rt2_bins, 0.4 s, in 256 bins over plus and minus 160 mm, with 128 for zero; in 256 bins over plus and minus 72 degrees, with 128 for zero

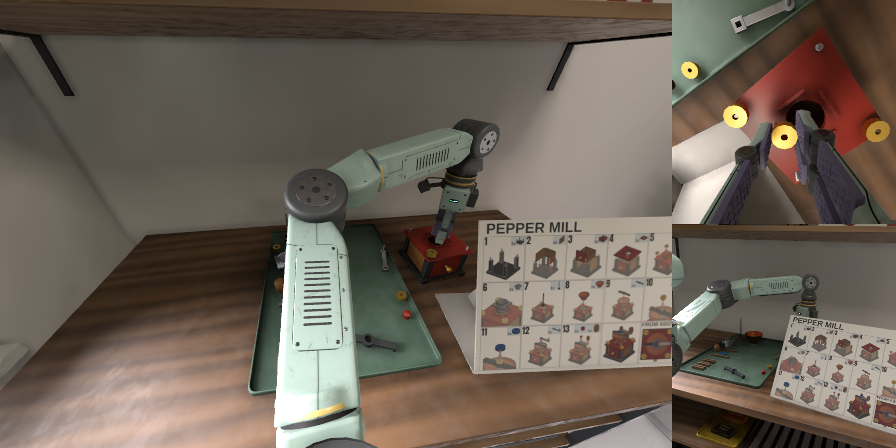R 740 -248 132, -1 0 -100, 93 -38 -1, 23. Base. Camera 245 5 494, 82 5 -57, 6 -100 0

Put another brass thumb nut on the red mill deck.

0 119 67 127 127 129 157 217 128 128 128
